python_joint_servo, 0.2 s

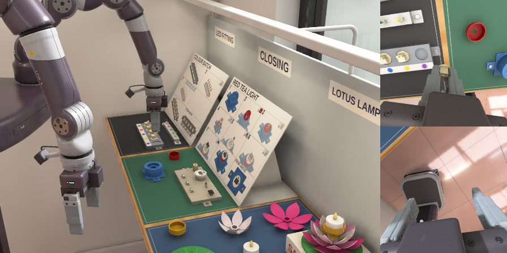R joints 16 16 44 101 0 18 -16, 367 -279 160, 1 0 -100, 0 -100 0, 94. L joints 29 38 34 90 2 19 -25, 391 371 100, 0 -1 -100, 10 -99 1, 16. Torso joints 805. Base. Camera 705 -1041 700, -12 91 -39, 99 13 -2
right.servo_j([0.287, 0.277, 0.775, 1.769, -0.001, 0.311, -0.287])
right.gripper.move(0.094)
left.servo_j([0.512, 0.666, 0.590, 1.562, 0.034, 0.333, -0.440])
left.gripper.move(0.016)
torso.move(0.805)
base.move(0.000, 0.000, 0.000)

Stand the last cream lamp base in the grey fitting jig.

right.servo_j([0.286, 0.278, 0.774, 1.768, -0.005, 0.312, -0.283])
left.servo_j([0.609, 0.765, 0.576, 1.473, -0.001, 0.335, -0.280])
left.gripper.move(0.000)
base.move(0.000, 0.000, -0.001)
